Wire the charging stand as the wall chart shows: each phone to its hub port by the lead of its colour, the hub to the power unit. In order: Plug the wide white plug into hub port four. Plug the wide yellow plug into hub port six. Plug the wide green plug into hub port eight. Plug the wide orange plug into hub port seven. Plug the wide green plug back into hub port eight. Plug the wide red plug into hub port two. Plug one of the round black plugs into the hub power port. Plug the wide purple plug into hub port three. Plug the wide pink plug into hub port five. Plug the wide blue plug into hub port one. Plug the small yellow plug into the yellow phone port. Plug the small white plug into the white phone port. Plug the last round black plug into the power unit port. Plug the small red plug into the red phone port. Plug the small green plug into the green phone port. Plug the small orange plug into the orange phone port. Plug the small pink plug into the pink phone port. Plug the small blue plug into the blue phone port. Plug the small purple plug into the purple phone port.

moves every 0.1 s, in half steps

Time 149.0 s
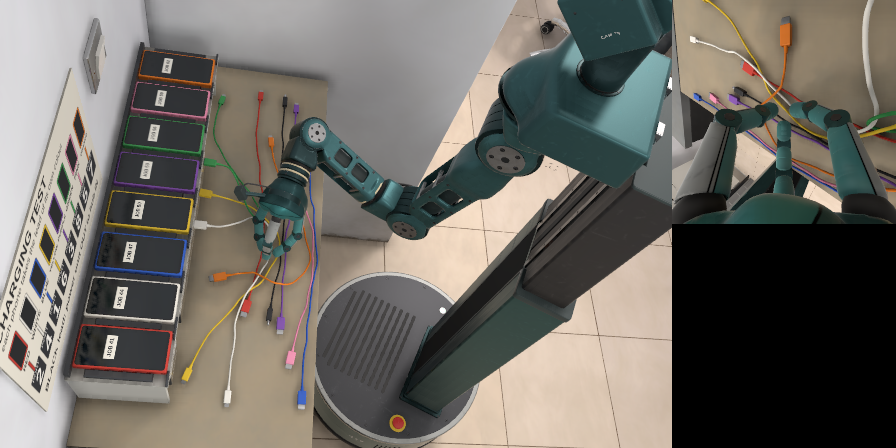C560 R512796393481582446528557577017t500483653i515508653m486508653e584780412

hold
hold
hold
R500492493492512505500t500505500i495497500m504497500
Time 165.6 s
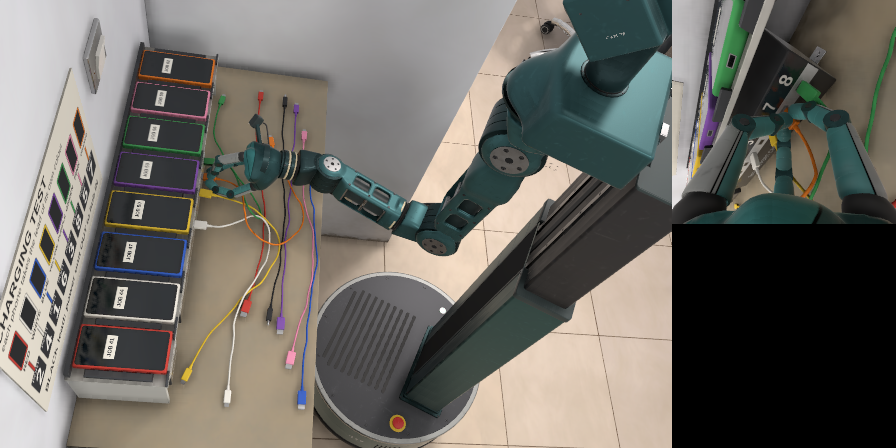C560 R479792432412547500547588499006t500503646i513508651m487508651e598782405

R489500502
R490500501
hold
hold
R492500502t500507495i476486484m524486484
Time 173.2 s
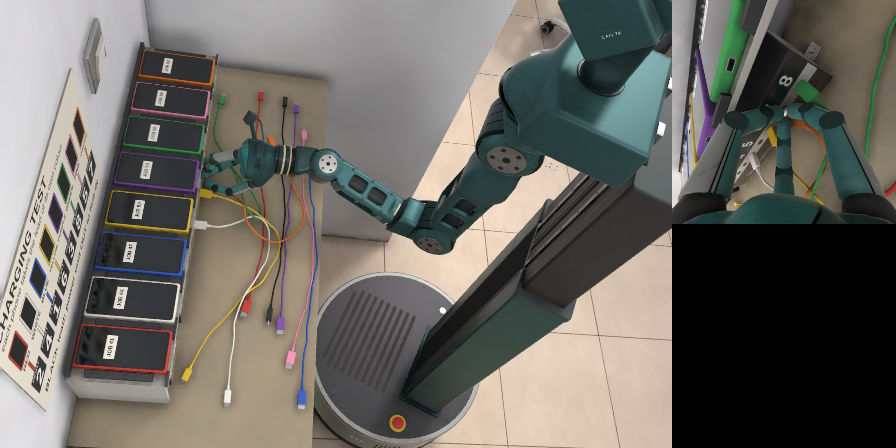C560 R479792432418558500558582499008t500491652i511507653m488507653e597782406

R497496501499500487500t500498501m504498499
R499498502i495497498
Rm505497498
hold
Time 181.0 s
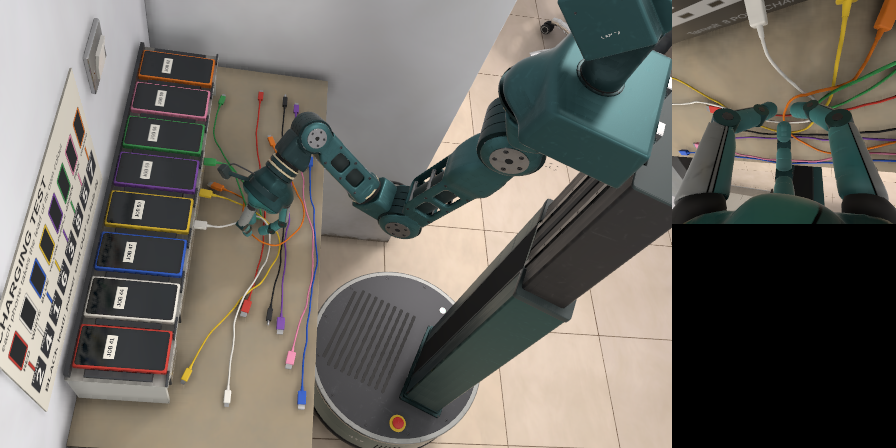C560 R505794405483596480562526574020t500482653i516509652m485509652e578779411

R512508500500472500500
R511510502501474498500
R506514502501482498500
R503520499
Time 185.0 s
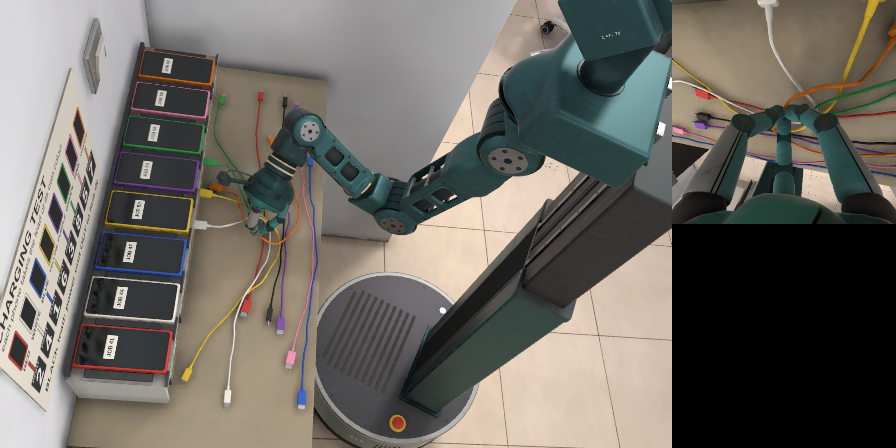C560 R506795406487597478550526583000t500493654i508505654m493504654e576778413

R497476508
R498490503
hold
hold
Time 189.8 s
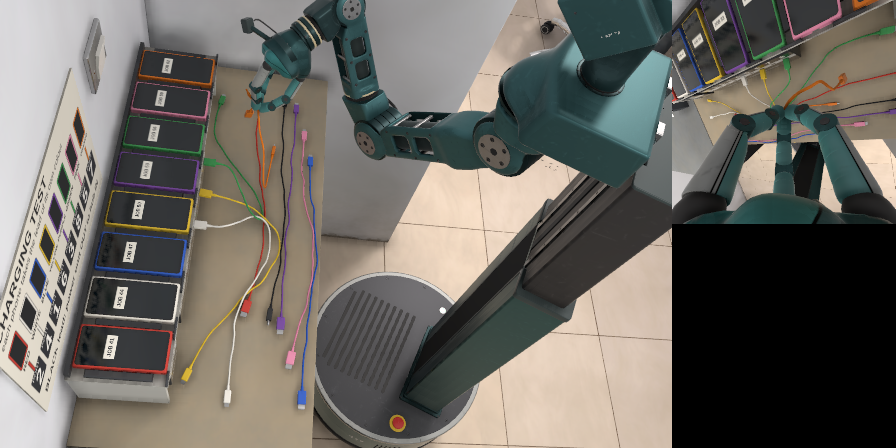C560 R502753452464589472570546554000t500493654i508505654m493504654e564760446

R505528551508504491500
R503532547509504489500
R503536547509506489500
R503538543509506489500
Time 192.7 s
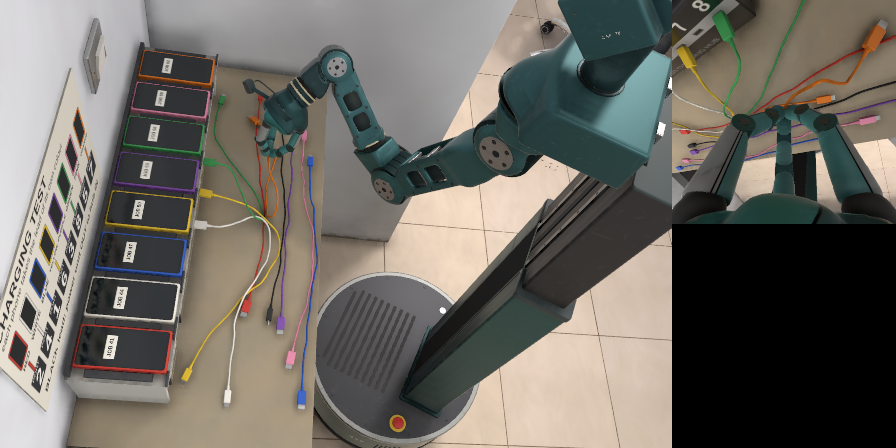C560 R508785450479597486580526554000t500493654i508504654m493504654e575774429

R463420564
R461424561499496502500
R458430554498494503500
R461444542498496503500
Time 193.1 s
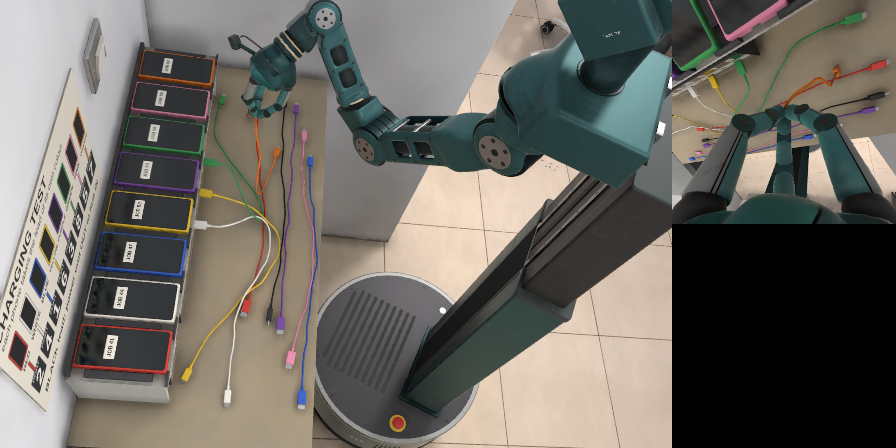C560 R500770462478596484578527556000t500493654i508504654m493504654e563762443

R464458529500496504500
R470478517500498504500
R478498508
R490516501
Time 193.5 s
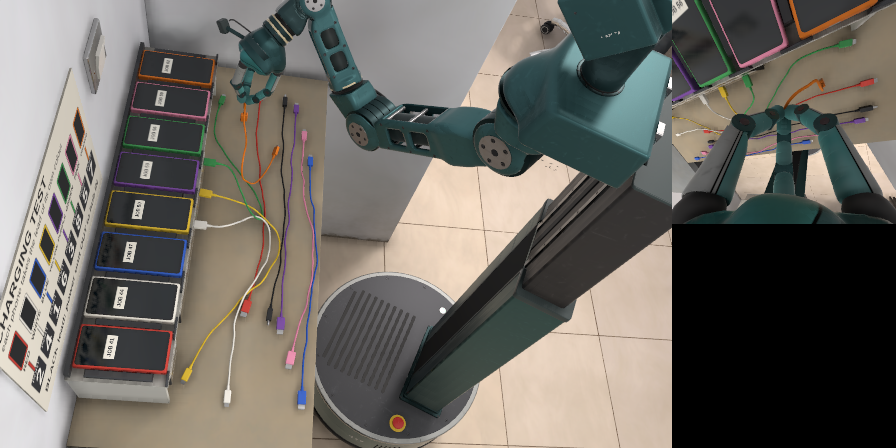C560 R494766466476596483577529557000t500493654i508504654m493504654e559756448

R499526494
R507532485501500498500
R512536477502500497500
R514542466504500498500
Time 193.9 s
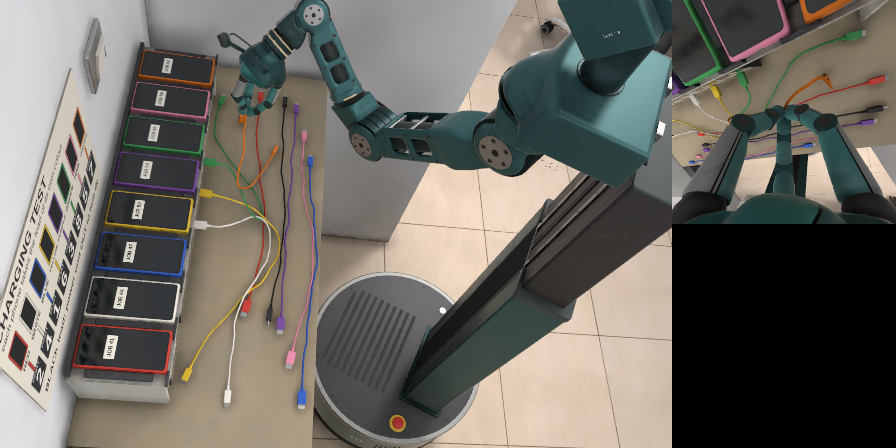C560 R496774462478596484577528557000t500493654i508504654m493504654e561759444

R515548458502500497500
R519552453
R521556449501500498500
R524558449
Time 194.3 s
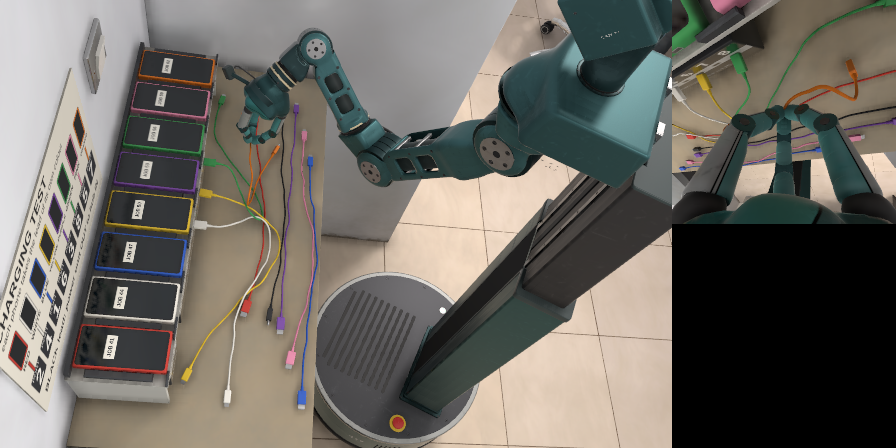C560 R500785452479597485578526558000t500493654i508504654m493504654e567768435

R523556450
R518552454
R514546464
R510534473
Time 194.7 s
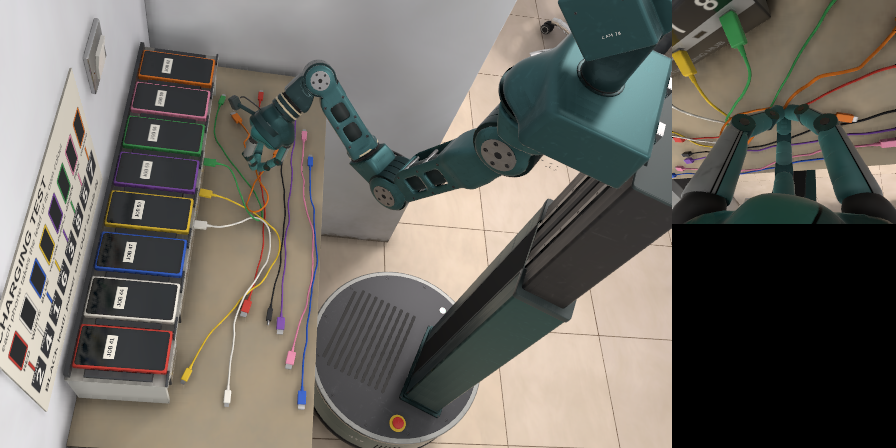C560 R504796443479597485578526558000t500493654i508504654m493504654e574774426

R506524483
R503512492
hold
R500500500
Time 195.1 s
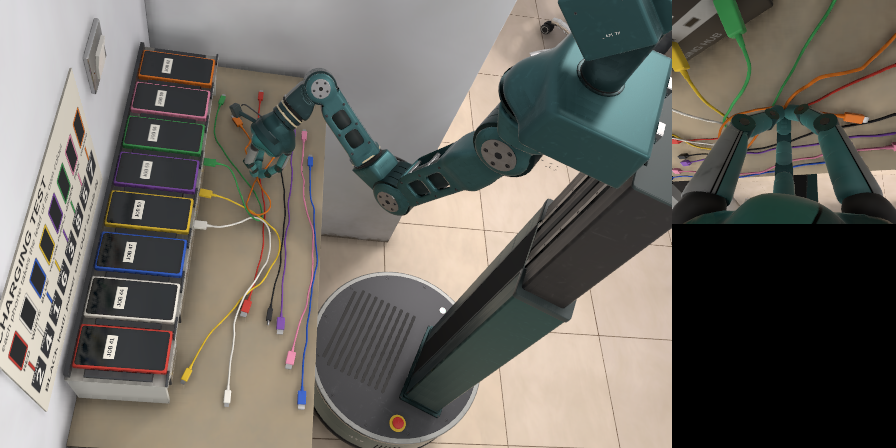C560 R504798441479597485578526558000t500493654i508504654m493504654e577776424

hold
hold
R500506500t500510495i489494494m511494494
R499510502t500502497i496498496m503498496
R499510502t500493498i504502498m495503498
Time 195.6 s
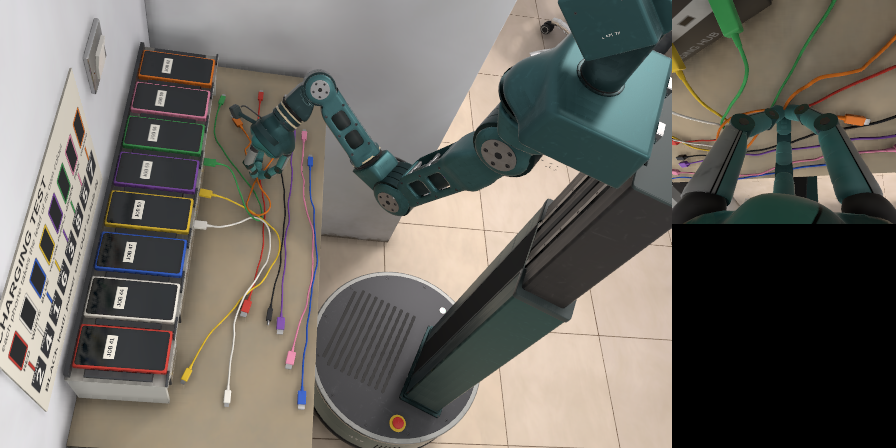C560 R504799442479597485578526558000t500492654i508505654m493504654e577776423

R499508502t500491498i507504498m492505498
Rt500490499i507504499m491505499
R500498500t500494500m494503500
R502492501499500502500t500498500
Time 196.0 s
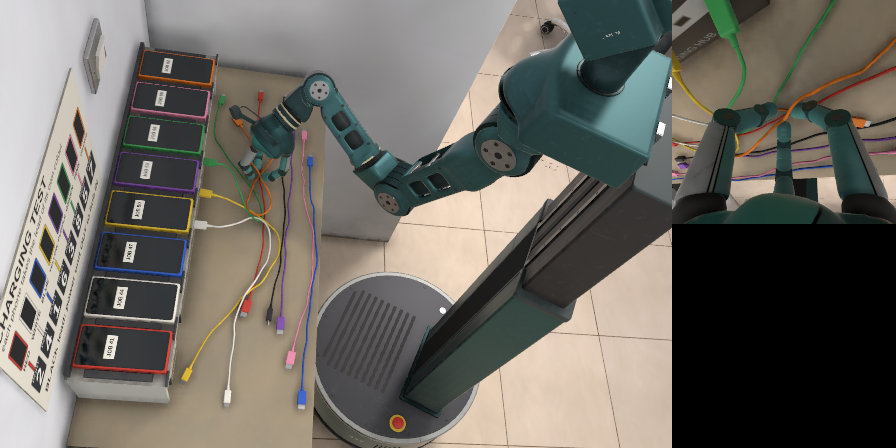C560 R504800442479597485578526557018t500482652i515509652m485509652e577776423

R502484501495500504500i500500501
R502472497492498509500t500501500
R503458492491496513500
R506452483486492517500
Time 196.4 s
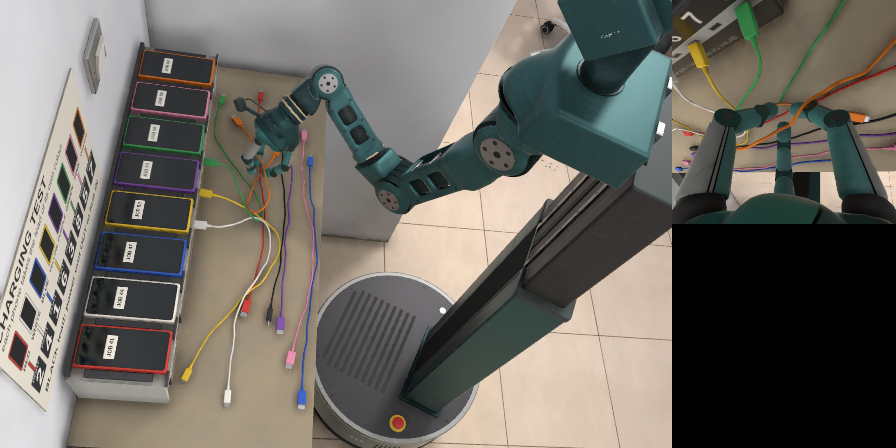C560 R504793440472594479574535557018t500483652i515508653m485509652e577776425

R510450473483486520500
R510454462481484521500
R508460455483484520500
R504476467488488511500
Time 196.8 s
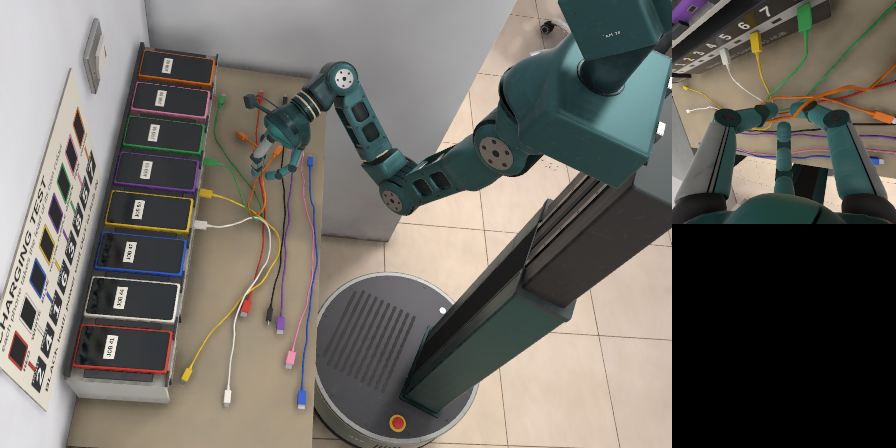C560 R506783432462585464561552559018t500483652i515508653m485509652e580777424

hold
hold
hold
R500500500
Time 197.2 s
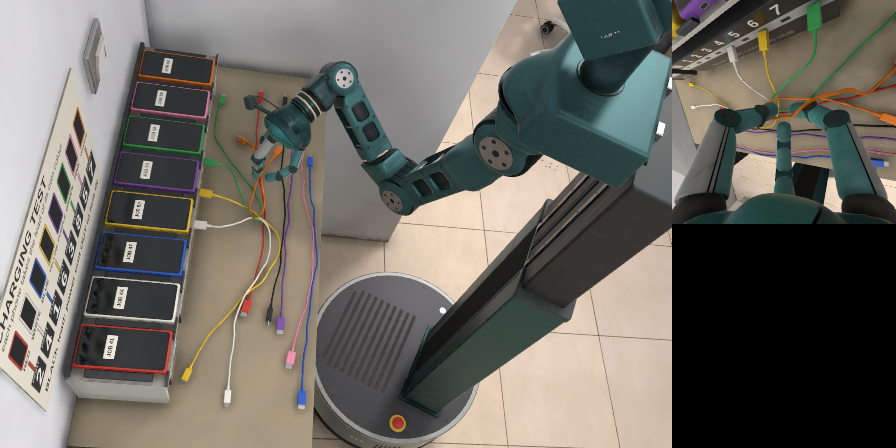C560 R506783431462585463560553560018t500483652i515508653m485509652e580777424

hold
R500500500t500499500i502501499m499501500
R497508512505504496500t500493500i506504499m494503500
R495518530512510489500t500487501i511506500m489506501
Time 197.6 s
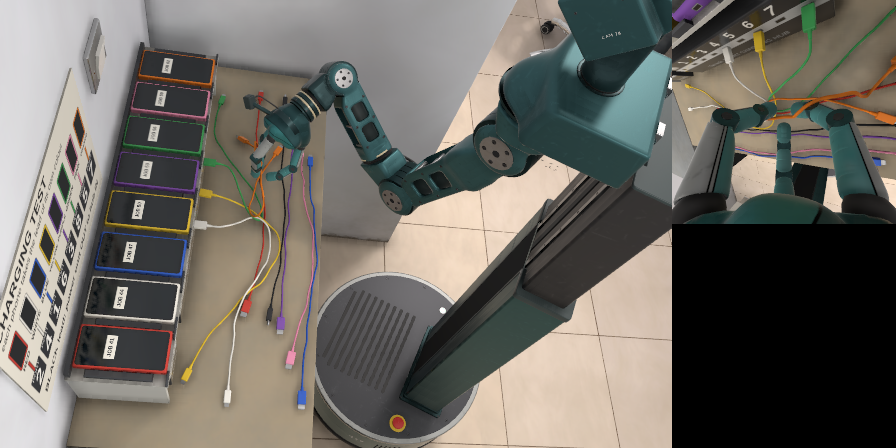C560 R506784433464587466563550560024t500479652i517510652m482510652e580777425

R493528541515514484500t500488500i511506500m489506500
R491538544517516480500t500492500
R492540538517514480500m496502500
R497538531517510480500
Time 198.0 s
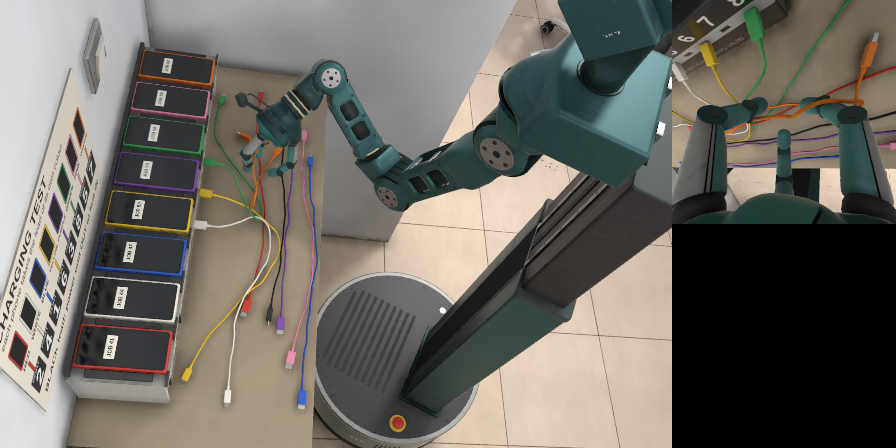C560 R504792442474594480575533557045t500469652i526515652m473515652e577775426

R502530523511506486500
R505520515507504493500
R509512513
R511506512501500498500
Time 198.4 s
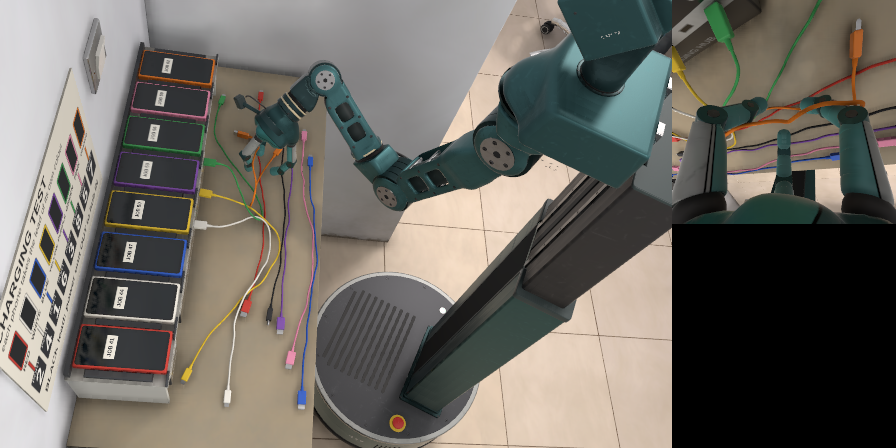C560 R506796446478596485578527557046t500469652i527515652m473516652e576775426

R512502508
R508500505
R505492503
R502480501
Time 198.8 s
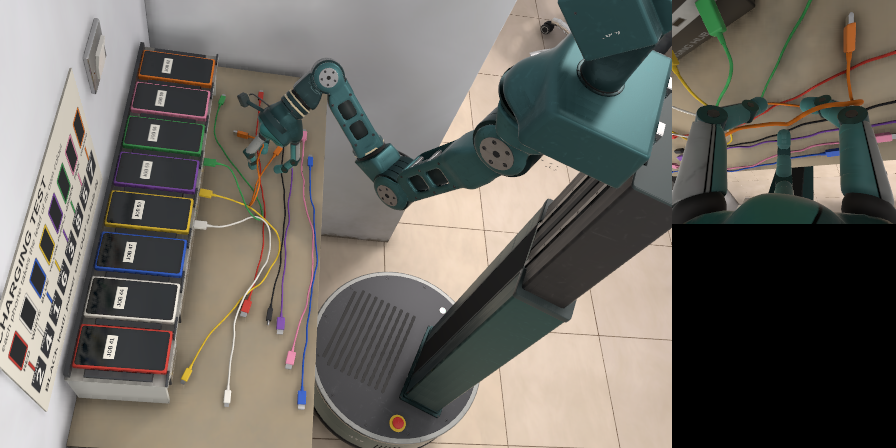C560 R507795447479596485578526557046t500469652i527515652m473516652e577775426

R498468499
R498462496499500502500
R499470497498500503500
R500486500
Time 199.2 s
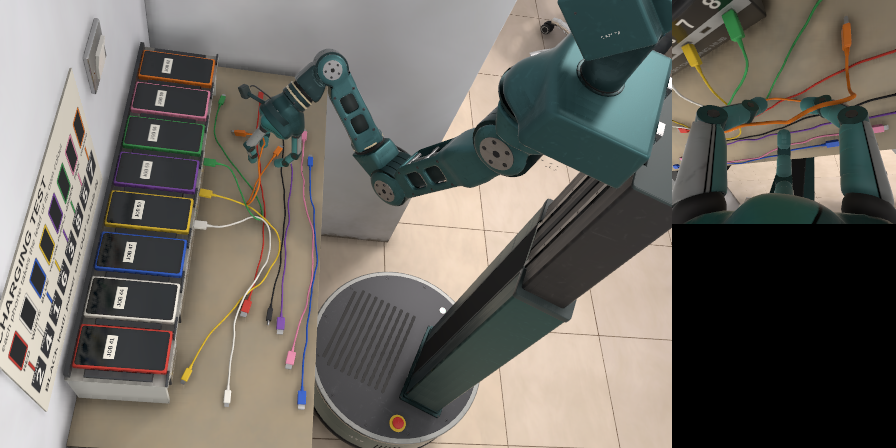C560 R507789446477596484577528557046t500469652i527515652m473516652e575774428

hold
hold
R501508498500512500500t500499500i502501500m499501500
R503514499498526499500t500493500i506504500m494503500
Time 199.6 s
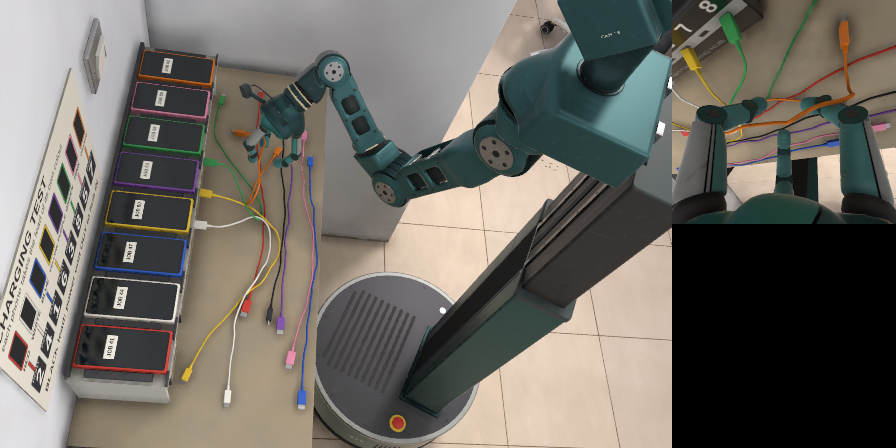C560 R507790446476596485581528552047t500468652i527516652m472516652e576774428

R504518500498536499500t500488500i511506500m489506500
R509518501500542500500t500486500i512507500m488507500
R511518502502544501500
R512516503502546501500m495503500
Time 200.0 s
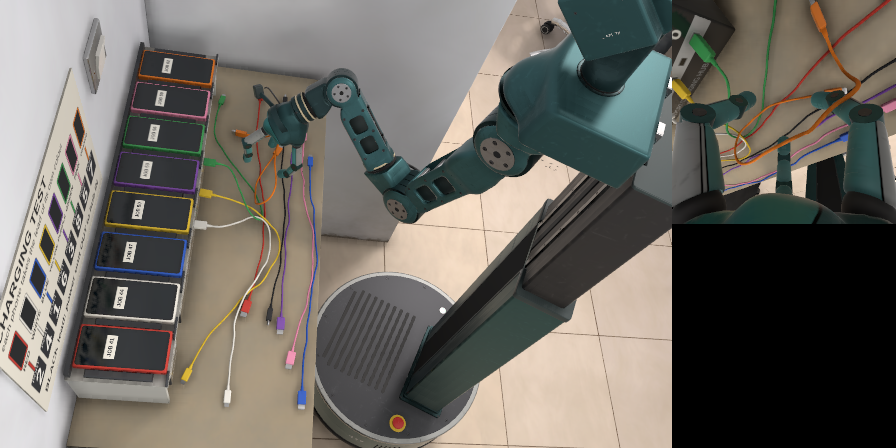C560 R509793447473596492593528525075t500454653i539523652m461523652e582778421

R512512503500546500500
R512508503500546500500
R511504502500544500500
R509502501501538498500
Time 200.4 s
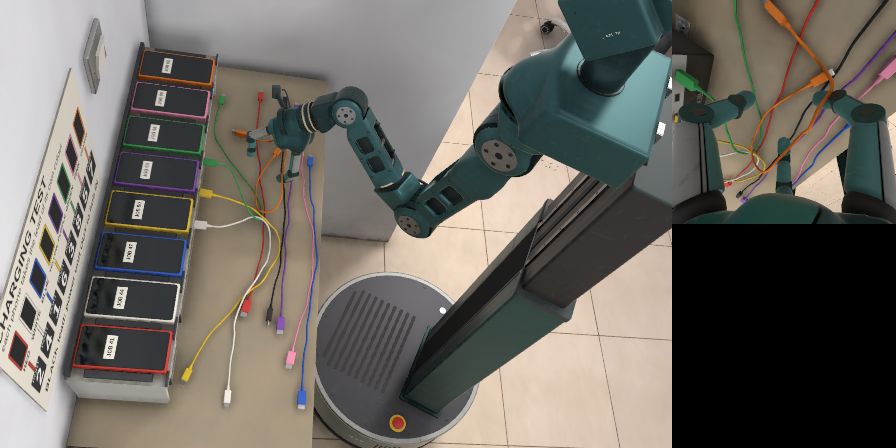C560 R511795448472596501596528493077t500453652i540523652m459523652e588781414

R506500502503530499500
R506498502502522501500
R503488502
R501478498501502503500
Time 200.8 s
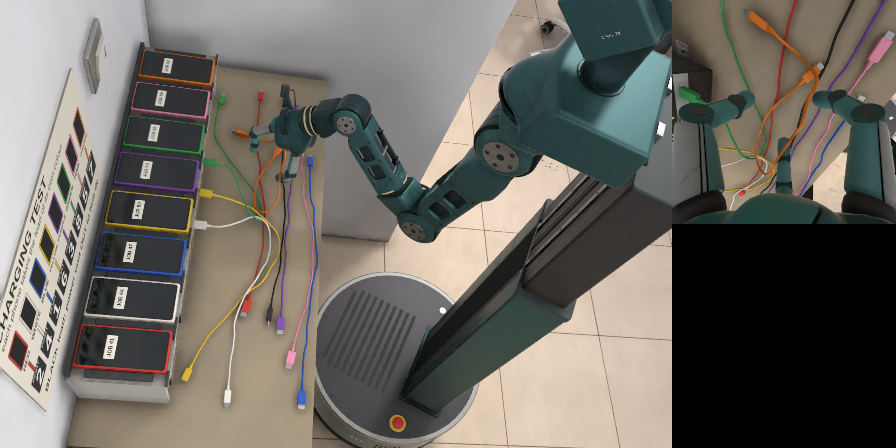C560 R512793448472596505594528481077t500453652i540523652m459523652e590781412

R498466499500500504500
R498460499500500504500
R500472500
hold
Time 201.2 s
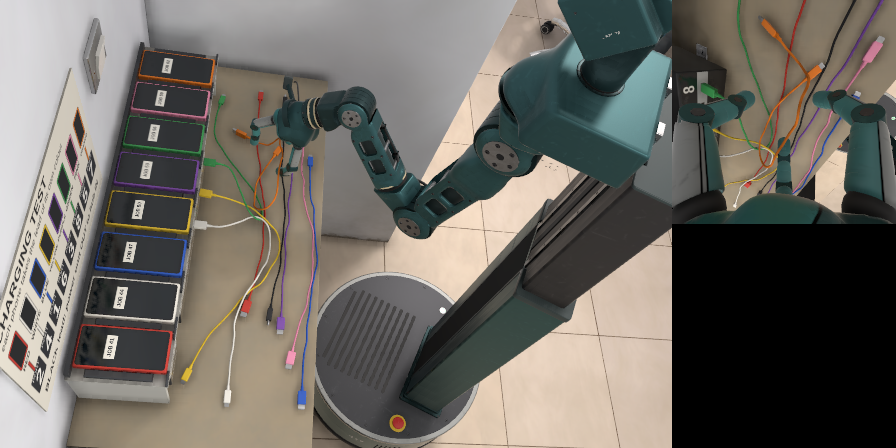C560 R512787448470595505593531481077t500453652i540523652m459523652e588781413

hold
hold
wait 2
R506498499502500501500
R513496499503500499500
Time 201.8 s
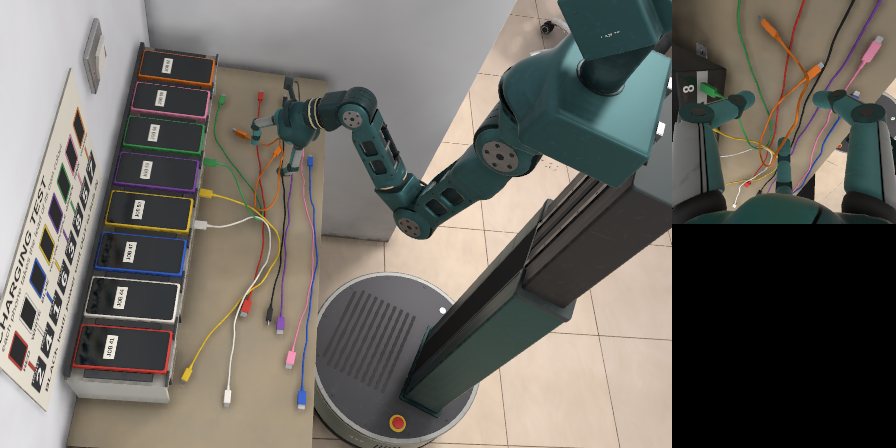C560 R513787448469595506593531481077t500453652i540523652m459523652e588781413

R519492500
R519484500
R514470500501496503500
R507458500501492506500
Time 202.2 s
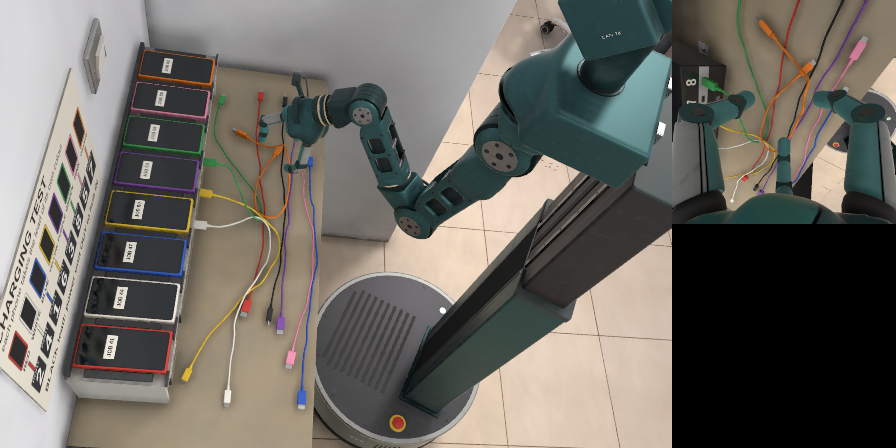C560 R516782448468595506593532483077t500453652i540523652m459523652e589781414

R503450495502484508500
R503450492501478510500
R502468494500484507500
R499488497
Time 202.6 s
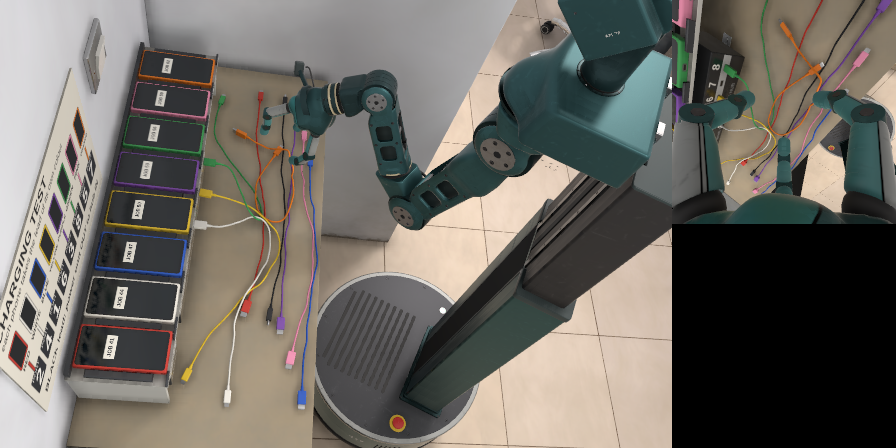C560 R517774447462593503592538494077t500453652i540523652m459523652e585779418

R500498500500498500500
R500500500
hold
hold
R493510507502500508500t500506500i495497500m505497500
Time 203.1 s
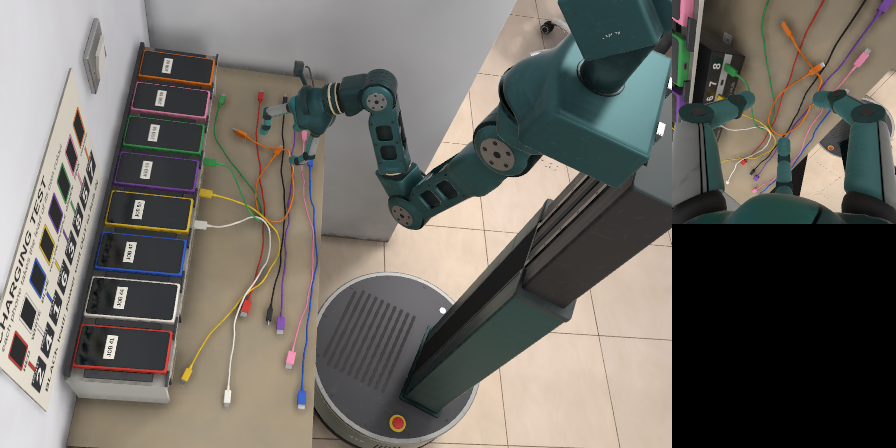C560 R517774447462593503592538495077t500453652i540523652m459523652e585779418

R486520517503500518500t500511500i491495500m510494500
R481528526504502527500t500512500i490494500m510494500
R478534531506506535500t500512500i490494500m511494500
R475538531507510538500t500512500i490494500m511494500
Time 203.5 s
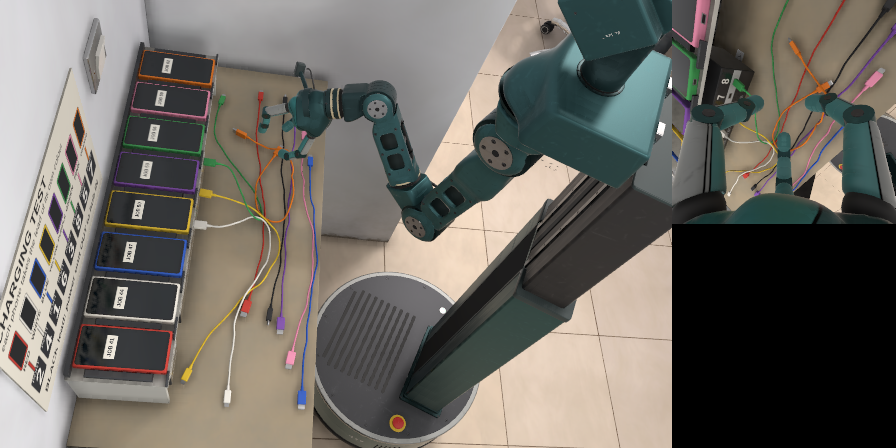C560 R512779452446584506584554495053t500466653i531518652m469518653e594782411

R476538534507514538500t500512500i490494500m511494500
R477538533508518536500t500505500i492495500m505497500
R477536533506522535500t500504500i496498500m505497500
R476536530506526532500t500502499m503498499
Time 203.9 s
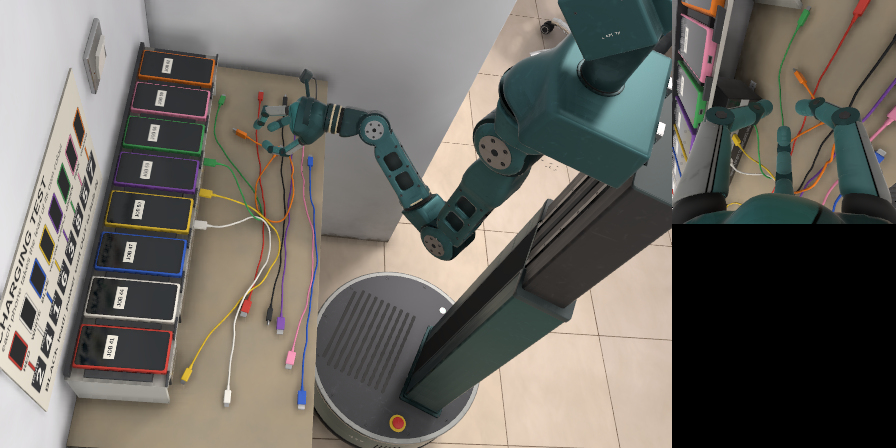C560 R506786459428567517566574488032t500476653i521512652m478512653e603782402

R476534530505528529500t500508497i494496497m509495496
R477534528503528521500t500502499i498499499m503499499
R478534526501524513500t500504499i493496498m506497498
R481530519500514507500t500497502i502501502m496502502
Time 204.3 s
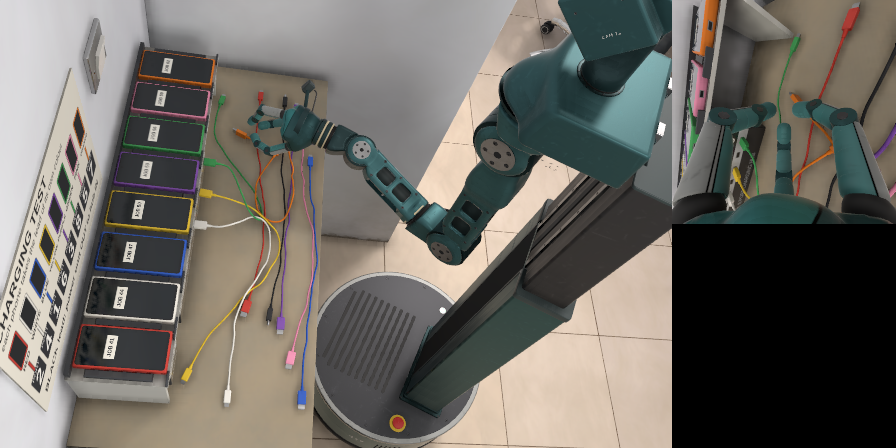C560 R501794466423555533550584478022t500480651i517510651m484509651e605782401

R485524512
R491512506
R497504501m498501501
hold
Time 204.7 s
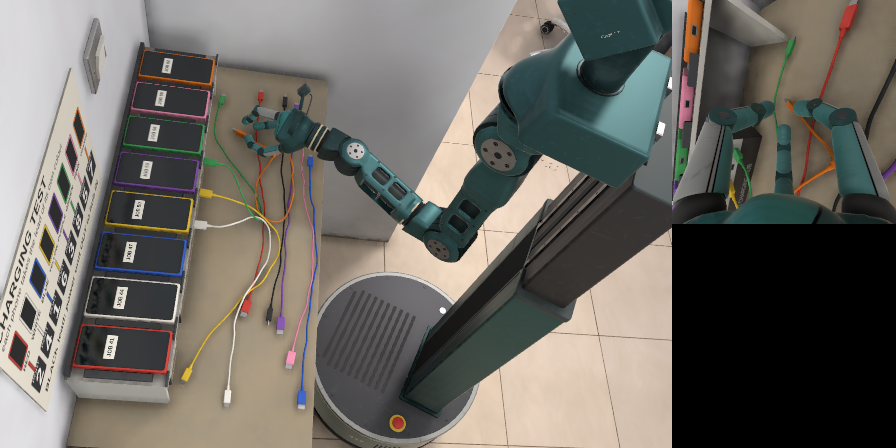C560 R499797467423554535549584477027t500478653i519511652m481511652e604782402

hold
hold
hold
R490506505500498500500
R480512509500496500500
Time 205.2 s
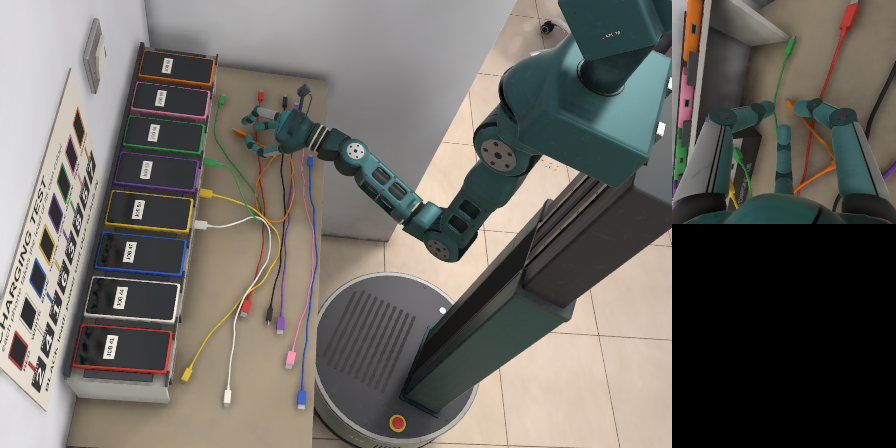C560 R498797467423554534549584478028t500478653i519511653m480511653e603782403

R477518509
R481518507
R486516503
R490512501
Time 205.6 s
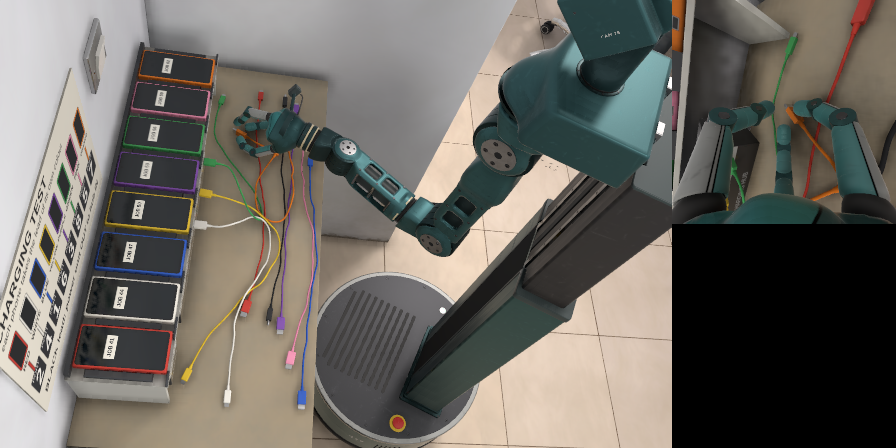C560 R494801469423554533549584478028t500478653i519511653m480511653e600782405

R493508496
R494504491
R495502490
R496500488
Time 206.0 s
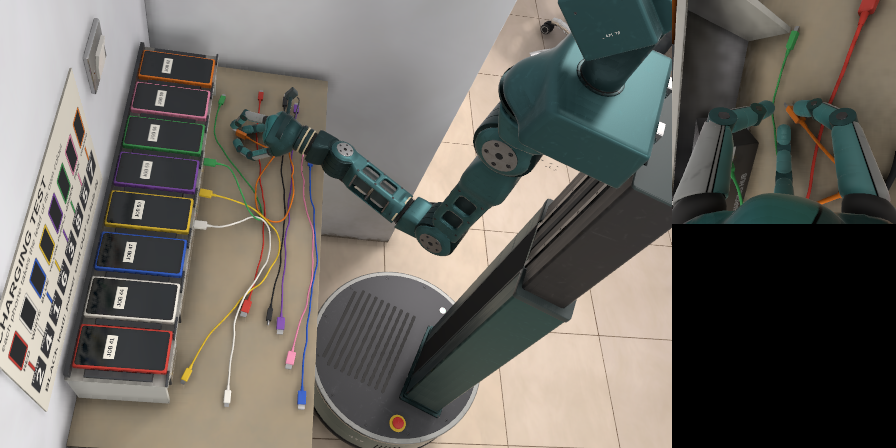C560 R493802468423554533549584478028t500478653i519511653m480511653e600782405

R497498491
R497500493
R499500497
R502500501
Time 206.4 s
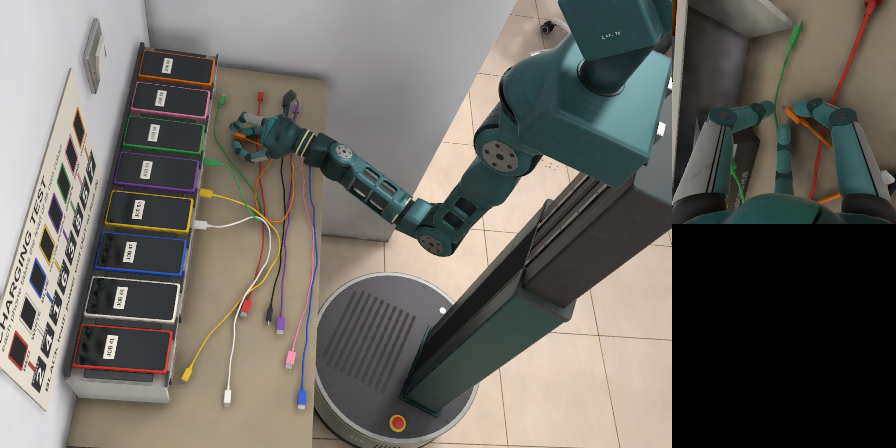C560 R492802466423554533549584478028t500478653i519511653m480511653e600782405

hold
hold
hold
R496492502
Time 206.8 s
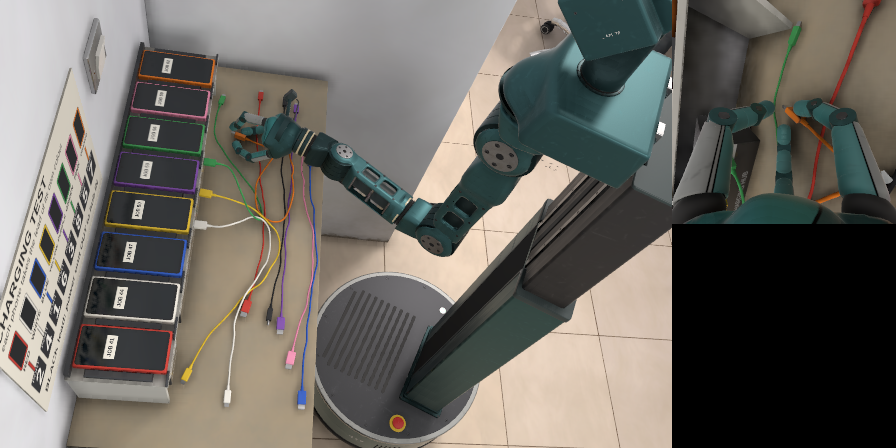C560 R493802466423554533549584478028t500478653i519511653m480511653e600782405

R493486503
R494484498
R497486493
R498494492
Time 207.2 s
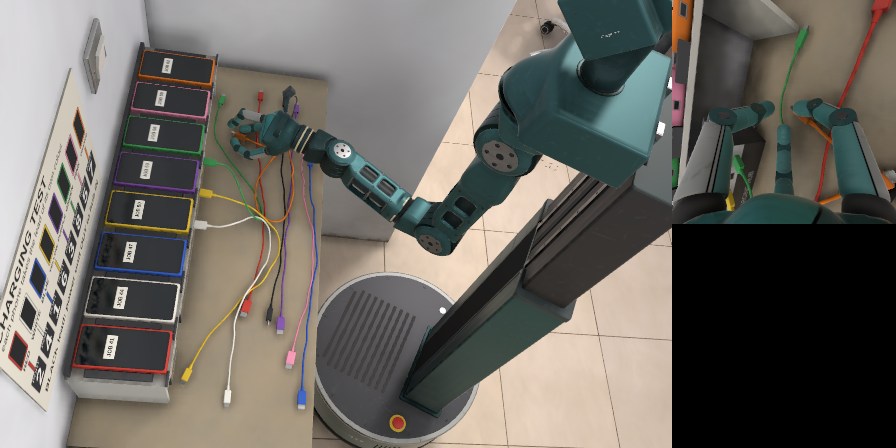C560 R492799466423554533549584478028t500478653i519511653m480511653e599782405

R498500492
R499504494
R499506497
R499506494
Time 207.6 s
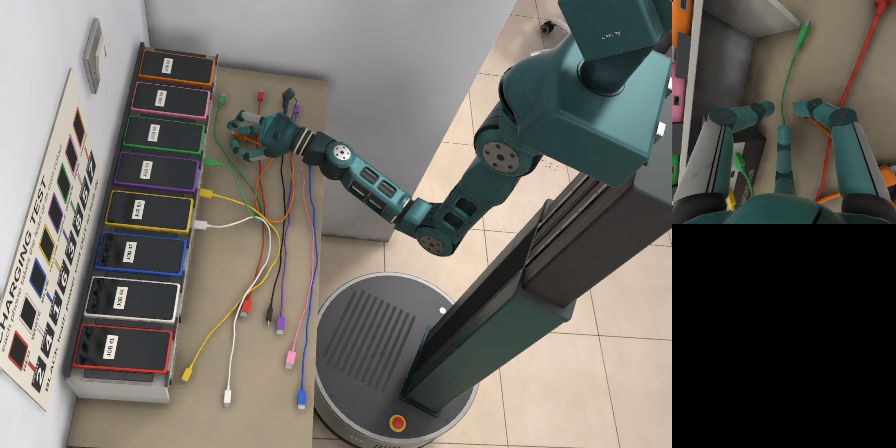C560 R491799465423554533549584478028t500478653i519511652m480511653e600782405

R498504489
R497506486
R495506485
R495508485
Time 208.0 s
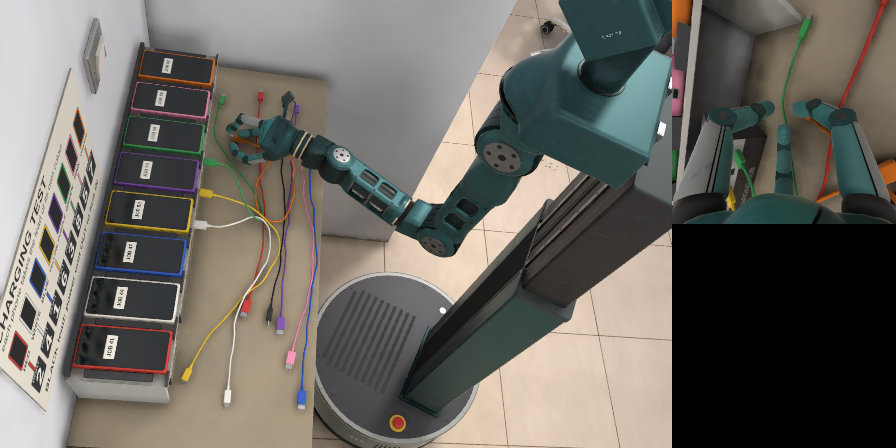C560 R491800463423554534549584479027t500478653i518510652m480511653e600782405

R495510485
R497514486i503501501
R497514486
R496514488i505503502
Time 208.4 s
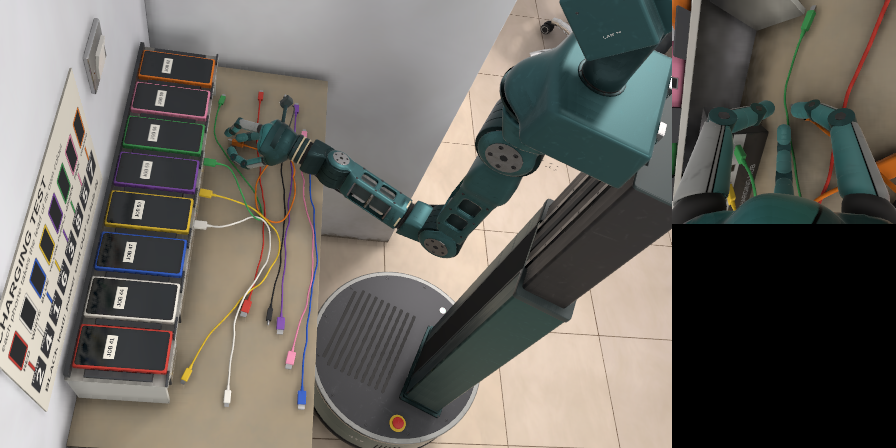C560 R490800460422553534549585479025t500478653i516509651m480511653e601782404

R497512493498500499500
R498510496i506503503
R500506500
R501500506i506504503
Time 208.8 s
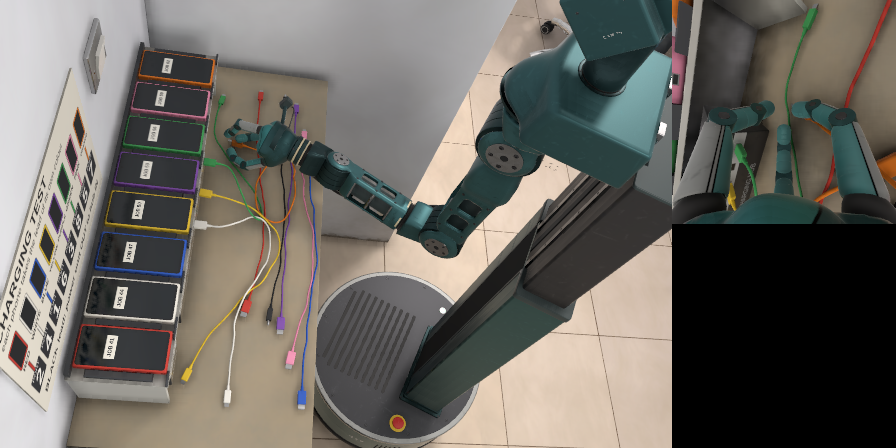C560 R490800460422553534549585480026t500478653i517510651m480511653e601782404

R502498511i507504503
R502498511i507504503
hold
hold
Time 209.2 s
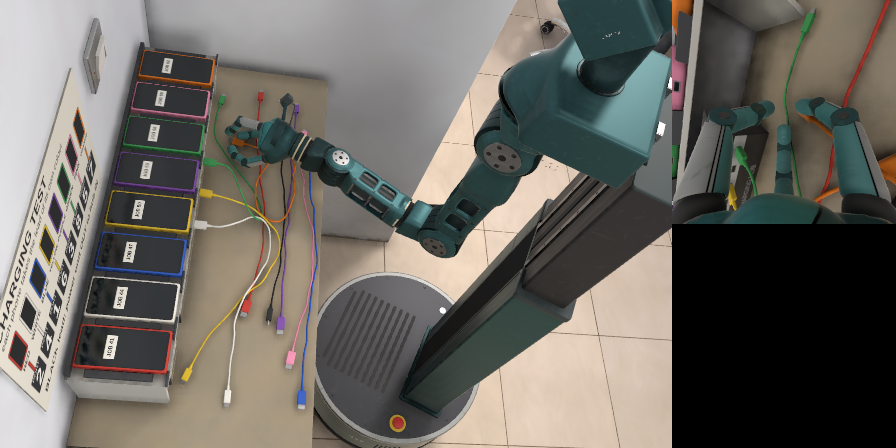C560 R491799461423554534549584479031t500478653i523513654m480511653e601782404

hold
Ri497498499
Ri496498498
Ri496498498
